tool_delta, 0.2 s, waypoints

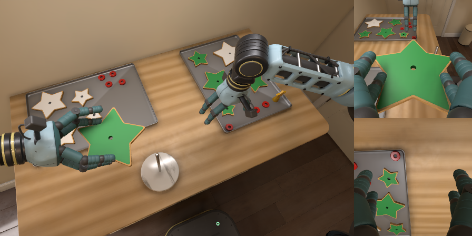R 164 521 295, 0 100 0, -93 0 -37, 112, tips 19 -66 131, 19 66 131, -19 66 131, -19 -66 131. L -154 414 160, 84 42 33, 36 0 -93, 105, tips 19 60 131, 19 -61 131, -19 -51 133, -19 52 133. Base. Camera 668, 3 89 45, 100 -4 0

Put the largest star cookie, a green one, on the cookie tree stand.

R500499500500500500500 L522549560500500500499t500500500i500500500m500521501r500480501 B500500500
